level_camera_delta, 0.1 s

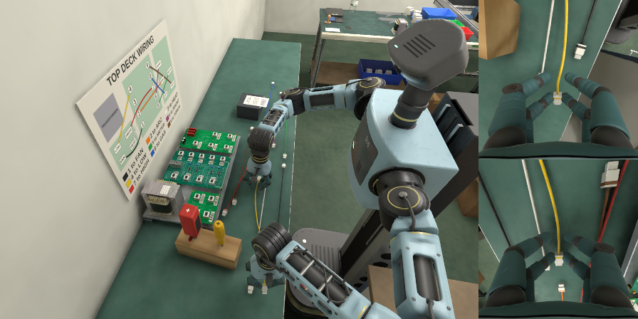R 69 791 620, 0 100 -1, -96 0 28, 17, tips 19 -16 131, 19 17 131, -19 13 131, -19 -11 130. L 68 761 260, -1 100 0, 100 1 3, 18, tips 18 17 131, 19 -17 131, -19 -13 130, -19 11 131. Base. Camera 822, 0 73 68, 100 0 0

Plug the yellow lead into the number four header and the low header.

R497476532494485509500t500499500i500500500m500457467r500541467 L492476529509494507500i500500500m500541468r500458467 B500500500
